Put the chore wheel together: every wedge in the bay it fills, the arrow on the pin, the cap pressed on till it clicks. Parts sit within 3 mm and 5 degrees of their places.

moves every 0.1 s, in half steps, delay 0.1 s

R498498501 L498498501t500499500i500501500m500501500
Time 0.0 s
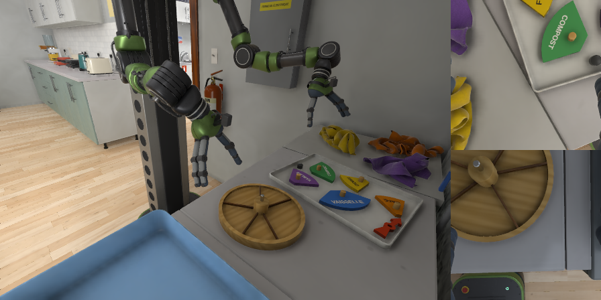C526 R502568362533589469437495422126t500425646i512574647m488574647e426516439 L601556439531587462405524478126t500575645i512426647m488426647e528507511

L494498496498496501500t500491500i500509500m500509500
L489496487494490502500t500488500i500512500m500512500
L481492473491482504500t500489500i500511500m500511500
L473486459485474506500t500489500i500511500m500511500
L466482447481466507500t500489500i500511500m500511500
L459478441478462509500t500489500i500511500m500511500
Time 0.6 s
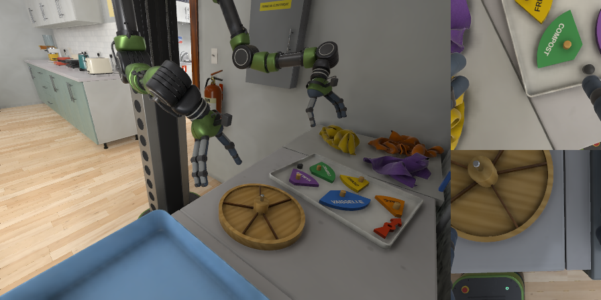C526 R502568362532589469437495422126t500425646i512574647m488574647e426516439 L599555435532587461407521470104t500561646i512440647m488440647e526508511

L457478440476460510500t500489500i500511500m500511500
L457476442474462510500t500489500i500511500m500511500
L463478450478466509500t500489500i500511500m500511500
L469480461481472507500t500489500i500511500m500511500
L479486474487480505500t500489500i500512500m500512500
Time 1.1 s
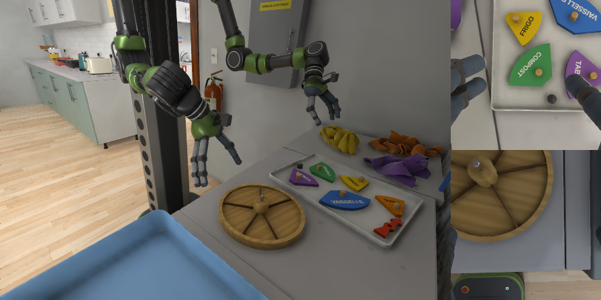C526 R502568362532589469437495422126t500425646i512574647m488574647e426516439 L592551423537583458417509445070t500544646i512457647m488457647e519510512

Lt500488500i500512500m500512500
L494496496496496501500t500494499i500504499m500504499
Lt500483495i500513497m500513497
L499498503t500494499i500504499m500504499
Lt500485496i500512498m500512498
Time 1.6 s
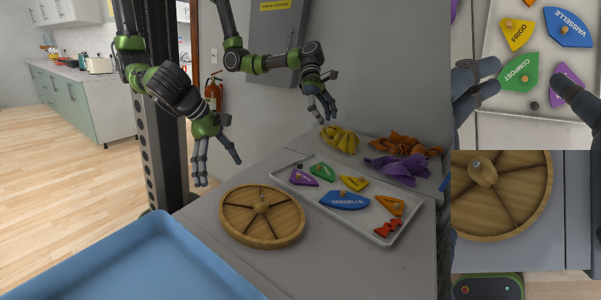C526 R502568362532589469437495422126t500425646i512574647m488574647e426516439 L589549420539581456422504437041t500529645i512471646m488471646e516511512

Lt500506502i500497501m500497501
hold
hold
L499496503
hold
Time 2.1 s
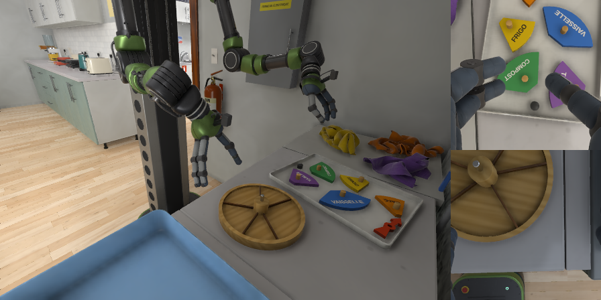C526 R502568362532589469437495422126t500425646i512574647m488574647e426516439 L589549420539581456422504437038t500528645i512473646m488473646e516511512

hold
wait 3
L500500504
B500500498
L500498506 B500501497
L501498508500498500500 B500501497
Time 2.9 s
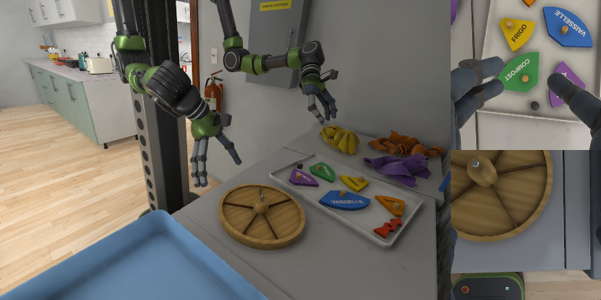C526 R501568362532589469437495422126t500425646i512574647m488574647e425516439 L589549420539581456422504438040t500529645i512472646m488472646e516511512

L504498509 B500501497
L504500511 B499501495
L504498511500498500500 B499502494
L505498513500496500500 B499502494
L506498515 B500502493
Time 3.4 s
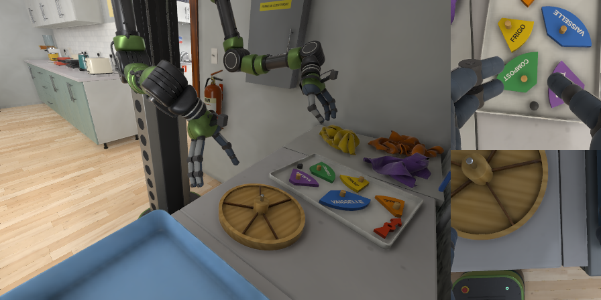C526 R499568362532589468436495423126t500425646i512574647m488574647e425516440 L589549420539581456422504438040t500529645i512472646m488472646e516511512

L507500517500496500500 B500502492
L509498518500496500500 B500503491
L510498520500496500500 B499503491
L510498520500494500500 B499503490
L509498522499494498500 B499503490
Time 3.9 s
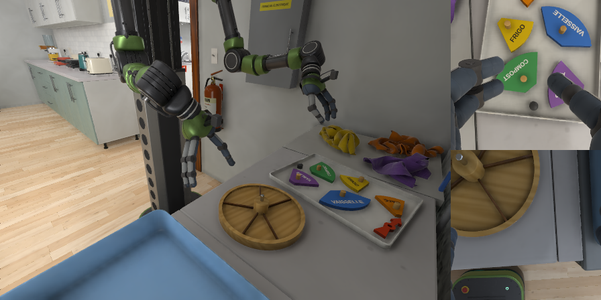C526 R496568361531589467434495425126t500425646i512574647m488574647e424516441 L589549419538581456422504438040t500529645i512472646m488472646e517512512

L510498524499494498500 B499503489
L512498525500494500500 B499503488
L514498525500494500500 B499504487
L515498526500494500500 B500504486
L516500528500492500500 B499504486
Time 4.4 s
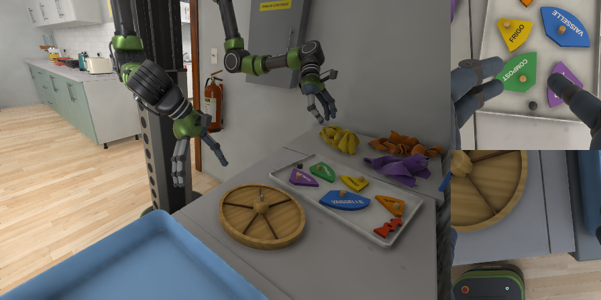C526 R490568361530589466431496428126t500425646i512574647m488574647e422516444 L588549419538581456421504438040t500529645i512472646m488472646e517512513

L516500530500492500500 B499504485
L514498531500492500500 B499505485
L515496533500492500500 B499505484
L518498534500492500500 B499505484
L518500536500492500500 B499505483
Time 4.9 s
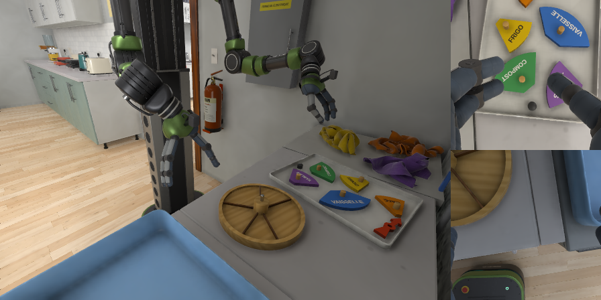C526 R483568360528589464427495432126t500425646i512574647m488574647e420516447 L588549419538581456421504438040t500529645i512472646m488472646e518513513

L518500536500490500500 B499505482
L519500538500490500500 B499505481
L519498538500490500500 B499506481
L520496539499490498500 B499506480
L523498541500490500500 B498506480
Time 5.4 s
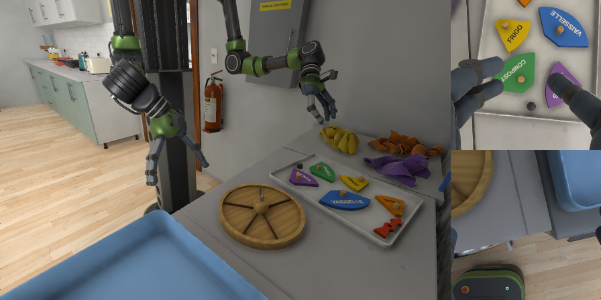C526 R475568360525589463423496437126t500425646i512574647m488574647e417516450 L588549418538581456421503439040t500529645i512472646m488472646e518514513

L523500542500490500500 B498506479
L523498541500490500500 B499506479
L521498543500490500500 B499506478
L523500542500488500500 B499506478
L524500544500488500500 B498507478
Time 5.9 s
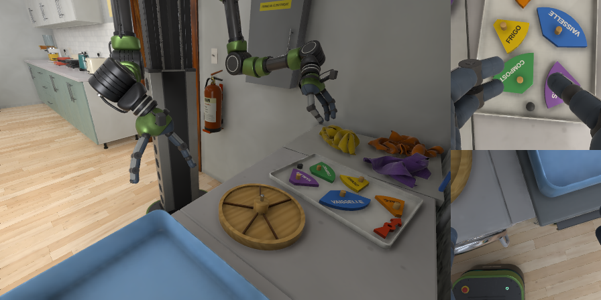C526 R466568360522589461418495443126t500425646i512574647m488574647e415516455 L587549417538581455421503439040t500529645i512472646m488472646e519515513

L525498546500488500500 B499507477
L525498548500488500500 B498507477
L526498550500488500500 B498507476
L525500548500488500500 B498507476
L525498548499488498500 B499507475
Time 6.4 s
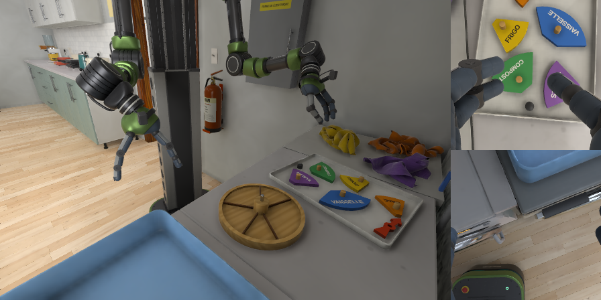C526 R455568362519589459414495450126t500425646i512574647m488574647e412516460 L587549417538581455421503439040t500529645i512472646m488472646e520516514

L527498547499488498500 B499507475
L528498549500486500500 B499508475
L529498551500486500500 B498508475
L529498551500486500500 B498508474
L528498554500486500500 B498507474
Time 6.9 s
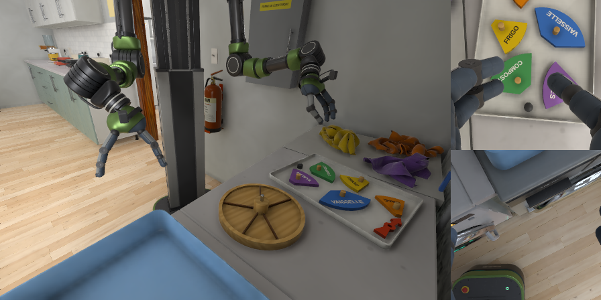C526 R444568364515589458409495458126t500425646i512574647m488574647e410516466 L587549417538581455421503439040t500529645i512472646m488472646e520516514

L528500554502486499500 B499507474
L527500552502486499500 B498508474
L529498551502486499500 B498508473
L530500553500486500500 B498508473
L530498555500486500500 B499508473
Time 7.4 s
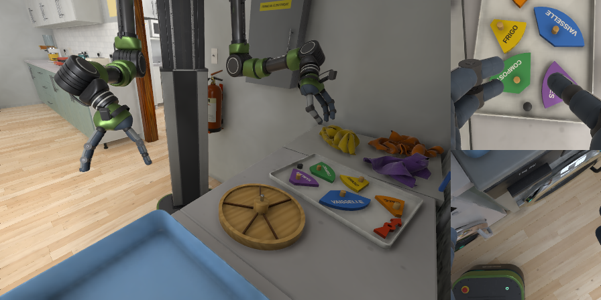C526 R433568368511589456406495467126t500425646i512574647m488574647e409516472 L586549416538581456420504439040t500529645i512472646m488472646e520517514

L530498553500486500500 B499508473
L530500553500486500500 B498508473
L530500553500486500500 B498508473
L530498555499486498500 B498508473
L530498555499486498500 B499508473
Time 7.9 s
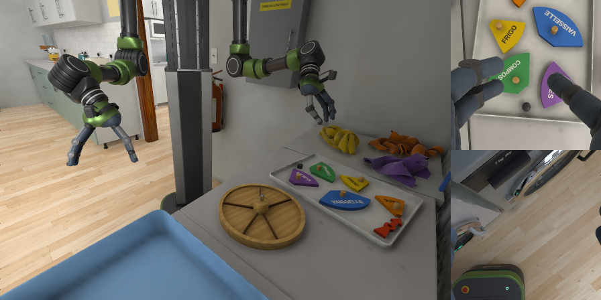C526 R422568373507589455403495476126t500425646i512574647m488574647e408516479 L586549416537581455420503440040t500529645i512472646m488472646e520517513

L530500555500486500500 B498508473
L531498552500486500500 B498508473
L532500554500486500500 B498508473
L530498555500486500500 B499508473
L530498553500486500500 B499508473
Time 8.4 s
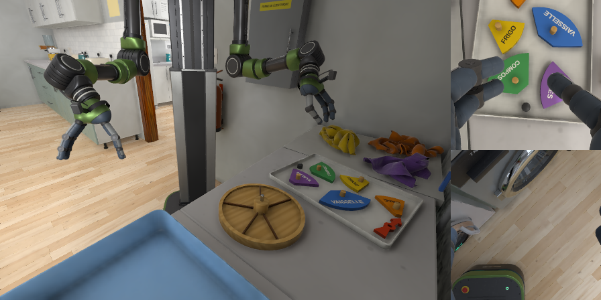C526 R412568378503589455401495484126t500425646i512574647m488574647e407516486 L586549416537581455420503440040t500529645i512472646m488472646e520517513

L530498553500486500500 B498508473
L530500553502486499500 B498508473
L530498553500488500500 B498507474
L530498553500488500500 B499507474
L530500553500486500500 B498507474
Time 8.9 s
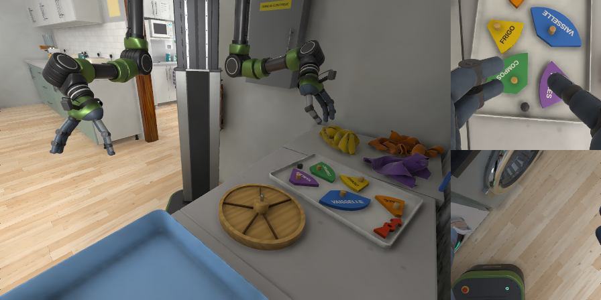C526 R402568385499589455400495494126t500425646i512574647m488574647e408516492 L585549415537581455420503440040t500529645i512472646m488472646e519517511

L529500551499486498500 B498508474
L531500550499486498500 B498508474
L531498550500486500500 B499508474
L531498550502488499500 B499507475
L530498548502488499500 B498507476
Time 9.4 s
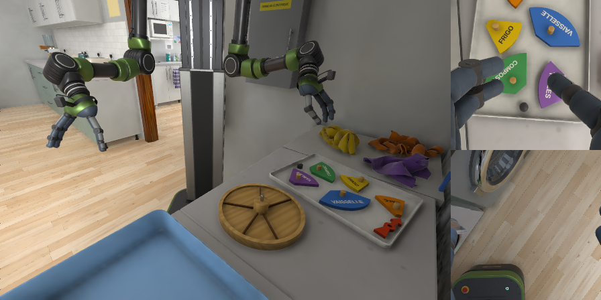C526 R392568393494589455400495504126t500425646i512574647m488574647e409516499 L585549415537581454420503441040t500529645i512472646m488472646e517517510

L528500549502488499500 B498507476
L526500550500488500500 B498507475
L528500549500488500500 B499507476
L528498545500488500500 B499507477
L528498545500488500500 B499507477
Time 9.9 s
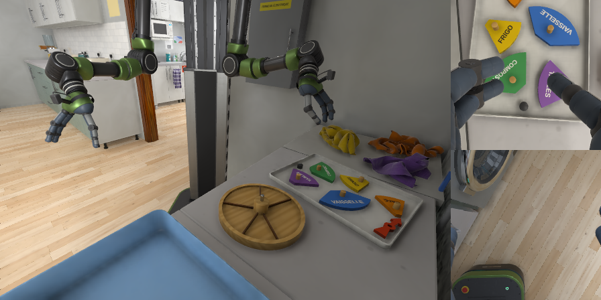C526 R384568401490589456401495513126t500425646i512574647m488574647e410516505 L585549415537581455419504441040t500529645i512472646m488472646e516516509

L526500544500488500500 B498507477
L526500544500488500500 B498507478
L526498544500488500500 B499506479
L526498544500488500500 B499506479
R501500502 L523498542500488500500 B499506479
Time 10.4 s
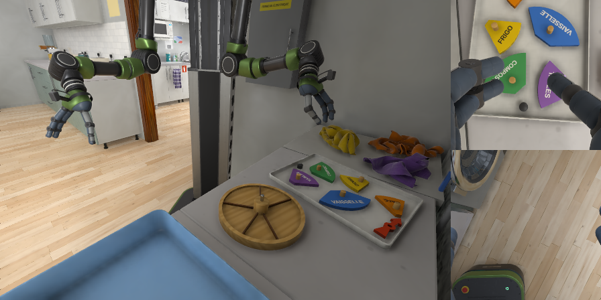C526 R378568408487589457402495520126t500425646i512574647m488574647e412516510 L585549415537581455419503441040t500529645i512472646m488472646e514516506

L523500541500490500500 B498506480
L524500540500490500500 B499506480
L524500538500490500500 B499505481
L524500538499490498500 B499505481
L522500534499490498500 B499505482
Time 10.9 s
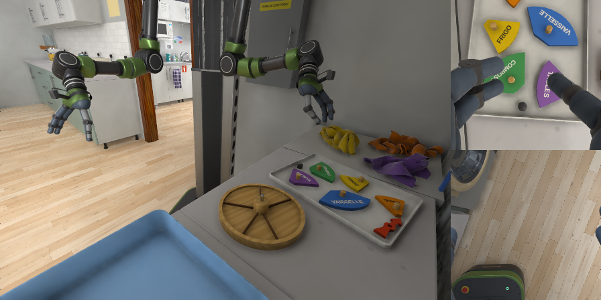C526 R373568415484589458404495527126t500425646i512574647m488574647e414516514 L584549414536581454419503441040t500529645i512472646m488472646e512515504

L520498535500490500500 B499506483
L520498535500490500500 B499505484
L521498532500492500500 B499505484
L519500531500492500500 B499504484
L518500529500492500500 B499504485
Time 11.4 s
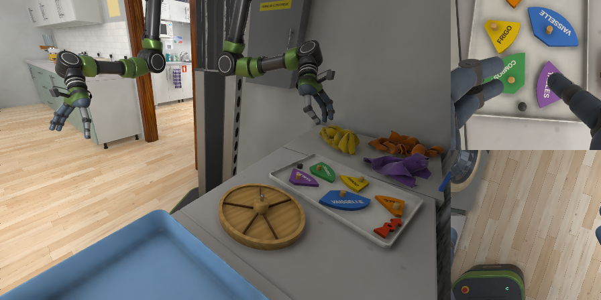C526 R369568421481589459406495533126t500425646i512574647m488574647e415516518 L584549414537581454419503441040t500529645i512472646m488472646e510515502

L516500528 B499504486
L516498528500494500500 B499504487
L517498526500494500500 B499504487
L517500526500492500500 B499503488
L516500524 B499503489
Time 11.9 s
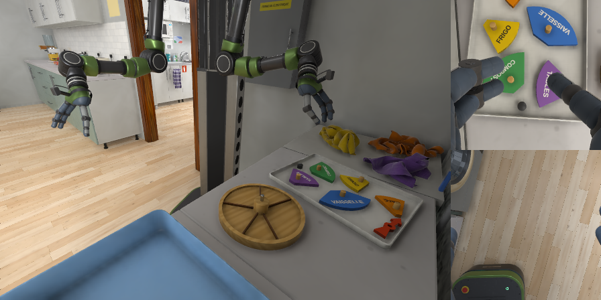C526 R366568427479589460407495538126t500425646i512574647m488574647e417516521 L584549414537581454419503441040t500529645i512472646m488472646e508514500

L515500522502494499500 B499503490
L513498521 B499503490
L512498519500494500500 B500503490
L512500519 B500503491
L510500515500496500500 B500503493
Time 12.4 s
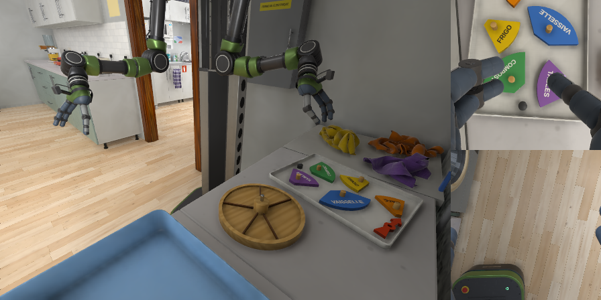C526 R364568431478589461409495541126t500425646i512574647m488574647e418516524 L584549415537581455419504441040t500529645i512472646m488472646e507514498

L510500515500496500500 B499502494
L510500515 B499501494
L508498514500496500500 B499501494
L505498513 B500501495
L504498509 B500501496
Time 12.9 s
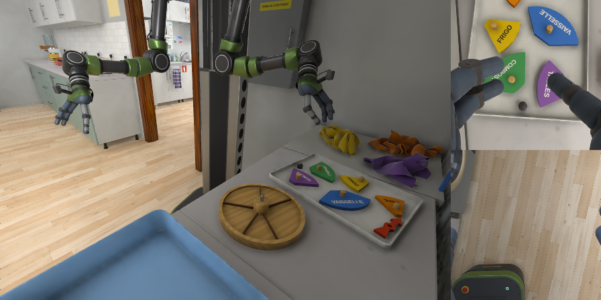C526 R363568434477589461410495543126t500425646i512574647m488574647e419516525 L584549415537581455419504441040t500529645i512472646m488472646e506514497

L505500507500498500500 B500501497
hold
L504500505 B500501499
L504500505
hold
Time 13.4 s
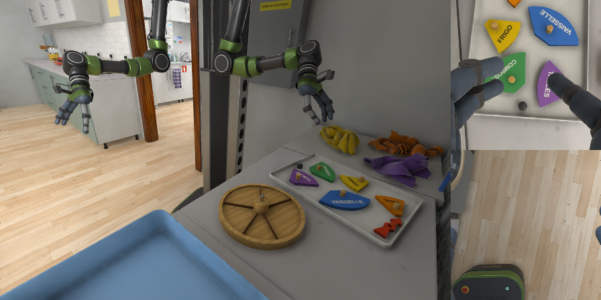C526 R362568434477589461410495544126t500425646i512574647m488574647e420516525 L584549415537581455420504441040t500529645i512472646m488472646e505514497

hold
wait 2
R501506502e500508500 L501506502e500508500
R501520502e500522500 L501522502e500522500
R501540502e500540500 L501540502e500540500
R501558502e500552500 L501558502e500552500
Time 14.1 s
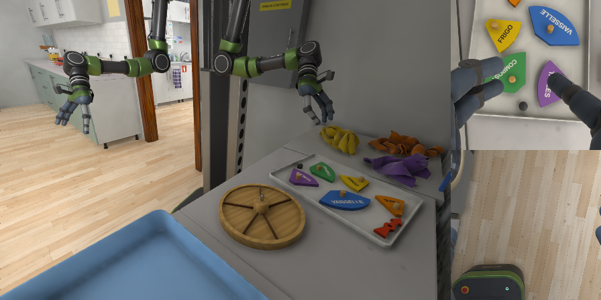C526 R362569434477589461410495544126t500425646i512574647m488574647e420517525 L584550415537581455420504441040t500529645i512472646m488472646e505515497

R501568502e500558500 L501568502e498558501
R501566502e500558500 L501566502e500558500
R501560502e500558500 L501562502e500558500
R501552502e500558500 L501554502e500558500
R503540501e500556500 L501542502e502556499
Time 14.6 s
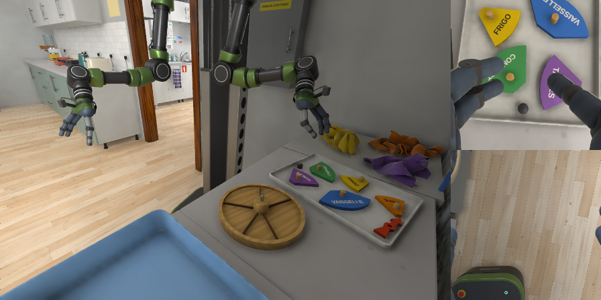C526 R362582434477589461410495544126t500425646i512574647m488574647e420528525 L584562415537581455420504441040t500529645i512472646m488472646e505525497

hold
hold
R501502502
hold
hold
hold
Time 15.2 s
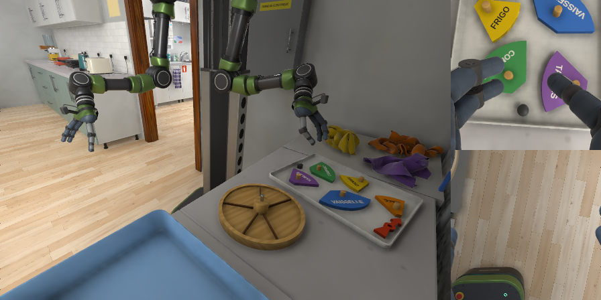C526 R362587435477589461410495544126t500425646i512574647m488574647e420535525 L584567415537581455420504441040t500529645i512472646m488472646e505532497

L503502501503500503500
L504504500507500506500
L507508502515500511500
L507512502522500517500
L511516500528498521500
L513522499532498526500
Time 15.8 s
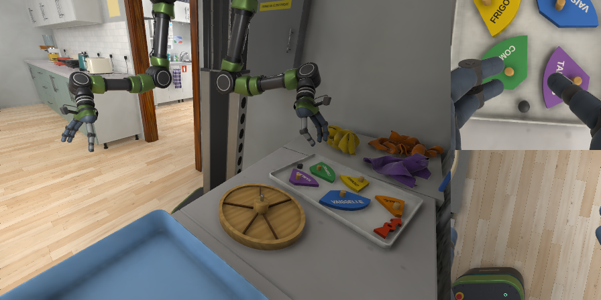C526 R362587435477589461410495544126t500425646i512574647m488574647e420535525 L584568415533585460419503441040t500529645i512472646m488472646e509533495

L517534500534498527500
L522544502532498526500
L527560504521498515500
L528570506509496505500
L526568507499496496500
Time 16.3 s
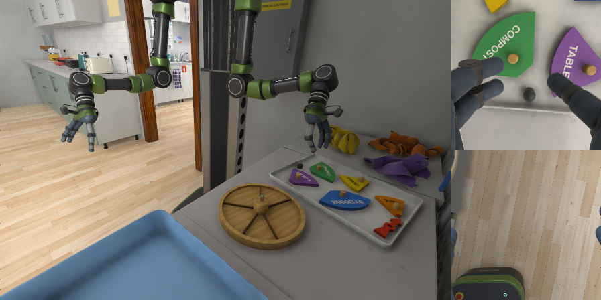C526 R362587434477589461410495544126t500425646i512574647m488574647e420535525 L587574415519596478420502441040t500529645i512472646m488472646e522536487

L520556507493496494500
L513536506
L508520503496500495500
hold
L503502501499500498500
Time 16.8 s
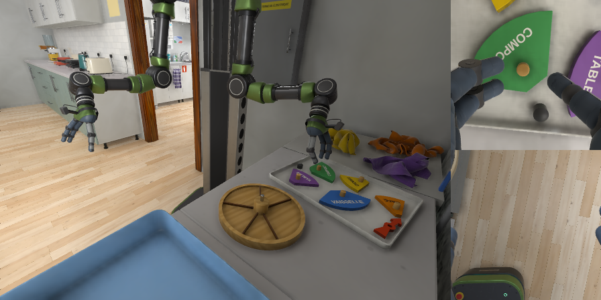C526 R362587435477589461410495544126t500425646i512574647m488574647e420535525 L591586416521595478421503439040t500529645i512472646m488472646e522536486

L501500502
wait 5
L499500503
hold
hold
L502506499511500511500t500496500i500504500m500504500
L505514496521500522500
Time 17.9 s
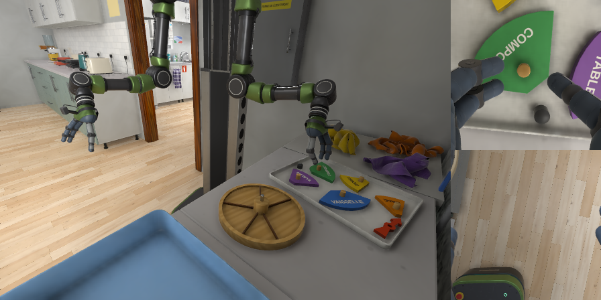C526 R362587434477589461410495544126t500425646i512574647m488574647e420535525 L591587416521595478421503439040t500529645i512472646m488472646e521536487

L508522493531500529500t500496500
L508528493534500532500t500496500i500504500m500504500
L507530495530500527500t500496500i500504500m500504500
L506528498523500519500t500496500
L503522501t500496500i500504500m500504500
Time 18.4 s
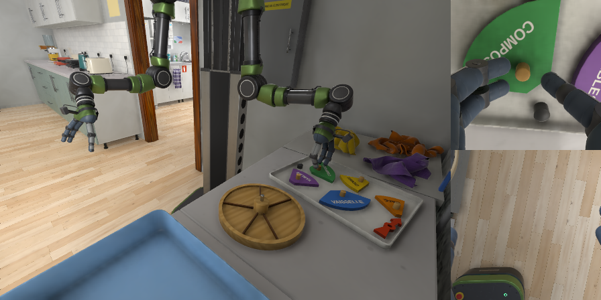C526 R362587434477589461410495544126t500425646i512574647m488574647e420535525 L592592415504600496421501439027t500522645i512478646m488478646e533536479

L501516502t500496500i500504500m500504500
L499508503501500502500t500496500
Lt500496500i500504500m500504500
Lt500496500i500504500m500504500
Lt500496500
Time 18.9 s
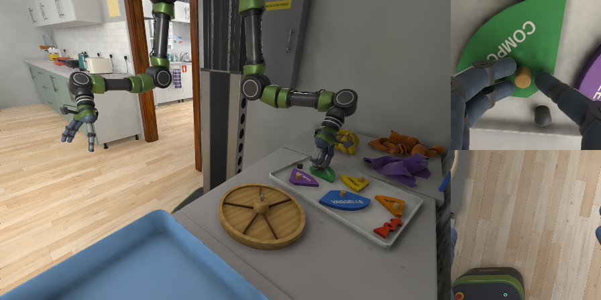C526 R362587434477589461410495544126t500425646i512574647m488574647e420535525 L592594415500600500421500439016t500516645i512483646m488483646e536535477

Lt500496500i500504500m500504500
Lt500496500i500504500m500504500
hold
Lt500499500i500499500m500499500
Lt500497498i500502499m500501499
Lt500494497i500504498m500504498
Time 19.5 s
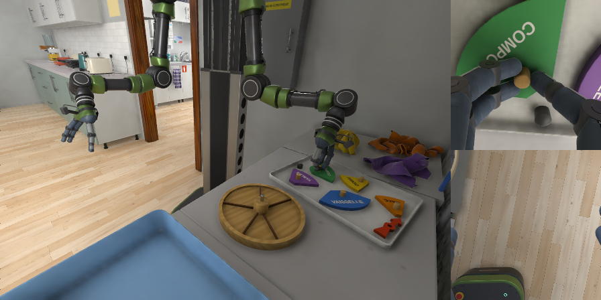C526 R362587434477589461410495544126t500425646i512574647m488574647e420535525 L592594415500600500421500439007t500512645i512487646m488488646e536535477

Lt500493497i500506498m500506498
hold
L501490502
L499476503
L496466500497506497500i500505498
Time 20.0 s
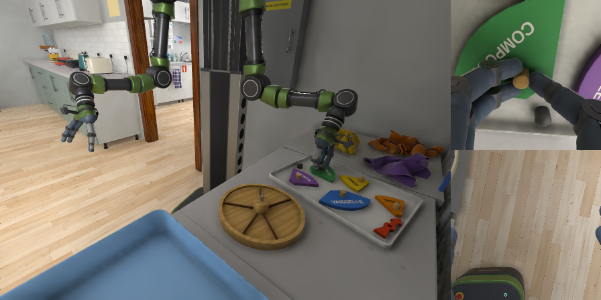C526 R362587434477589461410495544126t500425646i512574647m488574647e420535525 L592594415500600500421500439005t500510644i512488646m488489646e536535477

L488462496491516493500
L480466493487528488500
L473472491481538484500
L470476490480542482500
L468478491481544480500
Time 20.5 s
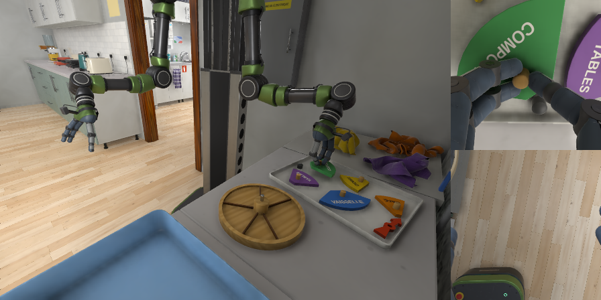C526 R362587434477589461410495544126t500425646i512574647m488574647e420535525 L590589414504600495415501447005t500510644i512488646m488489646e533536478

L468480489483544479500
L466482490483546479500
L466484490485546478500
L466486490487546479500
L466488490489546478500
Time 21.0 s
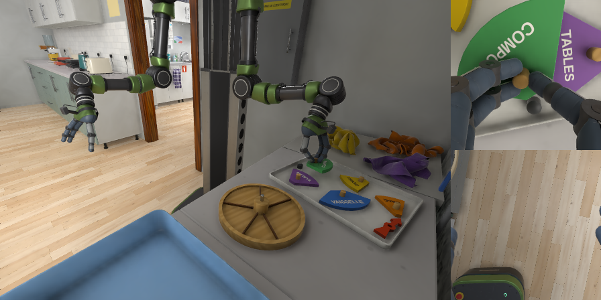C526 R362587434477589461410495544126t500425646i512574647m488574647e420535525 L584584411515597479403510477005t500510644i512488646m488489646e527536483

L465488488489548478500
L465490488491548478500
L465488488491548478500
L465490488493546477500
L465490488493546477500
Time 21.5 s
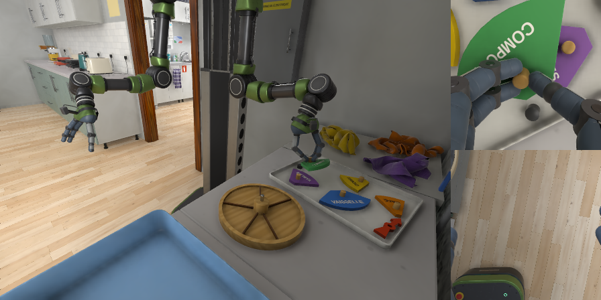C526 R362587434477589461410495544126t500425646i512574647m488574647e420535525 L578582408520592468403523504005t500510644i512488646m488489646e523536487

L465492488495548476500
L465494488497548477500
L466494485499548477500
L466494485501548476500
L466496485501548476500
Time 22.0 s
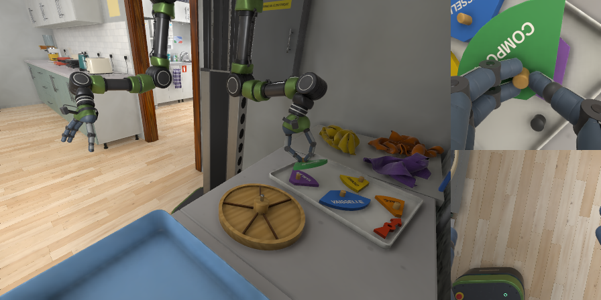C526 R362587434477589461410495544126t500425646i512574647m488574647e420535525 L570581405523587457415540536005t500510644i512488646m488489646e521535491

L466496485501548476500
L468498485502546478500
L467498483504546477500
L469500482504548477500
L469500482506548476500
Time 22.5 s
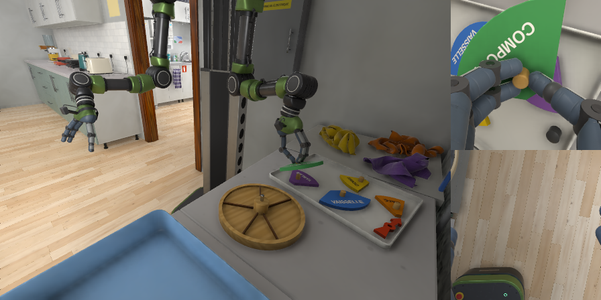C526 R362587434477589461410495544126t500425646i512574647m488574647e420535525 L563580401522584451439551560005t500510644i512488646m488489646e522535493

L469500482506548478500
L469500482506548478500
L467500483506546478500
L467500483506548478500
L469498482506546478500
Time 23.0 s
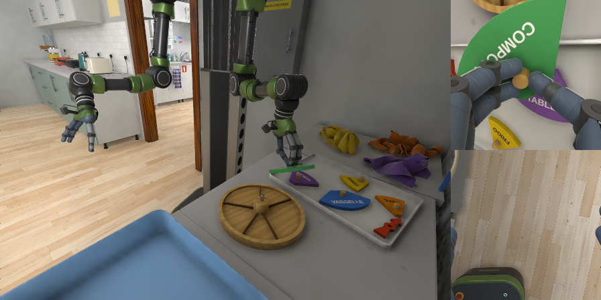C526 R362587434477589461410495544126t500425646i512574647m488574647e420535525 L557580397518583448470555578005t500510644i512488646m488489646e524535493

L468498480508548477500
L470496479508548477500
L468496480508548477500
L470496479509546479500
L469496482509546479500
